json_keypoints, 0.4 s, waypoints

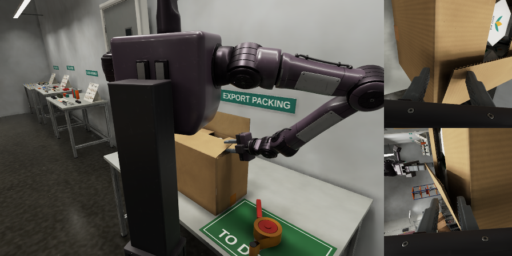R 335 -105 328, 40 88 -26, -12 -23 -96, 27. L 492 202 327, -24 -53 -82, -34 -74 58, 55. Base. Camera -568 -354 725, 86 40 -32, 41 -91 -3
{"right": {"points": [287.7, -211.0, 359.6, 338.2, -100.0, 350.6, 332.5, -111.0, 305.3]}, "left": {"points": [520.0, 265.6, 424.5, 479.2, 174.6, 348.1, 504.2, 230.1, 305.1]}, "base": [0.0, 0.0, 0.000]}

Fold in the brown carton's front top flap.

{"right": {"points": [308.6, -222.8, 430.4, 348.9, -121.1, 380.1, 348.6, -131.4, 362.9]}, "left": {"points": [519.8, 264.9, 410.4, 479.2, 173.7, 334.1, 504.1, 229.2, 291.0]}, "base": [0.0, -0.1, 0.000]}
